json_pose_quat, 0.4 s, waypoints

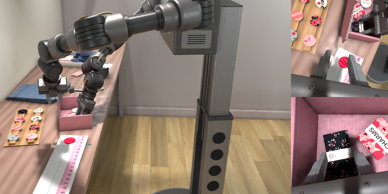R 529 -74 22, 39 14 -91, 35 -94 0, 49. L 606 89 203, 5 -46 -88, -99 -11 1, 34. Base. Camera 395 1449 809, -11 -91 -40, -99 12 2
{"right": {"position": [0.529, -0.074, 0.022], "rotation": [0.036, -0.962, -0.173, -0.207], "gripper": 0.049}, "left": {"position": [0.606, 0.089, 0.203], "rotation": [0.162, 0.723, -0.648, 0.177], "gripper": 0.034}, "base": [0.000, 0.000, 0.000]}

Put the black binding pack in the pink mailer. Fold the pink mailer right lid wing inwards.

{"right": {"position": [0.528, -0.075, 0.022], "gripper": 0.059}}
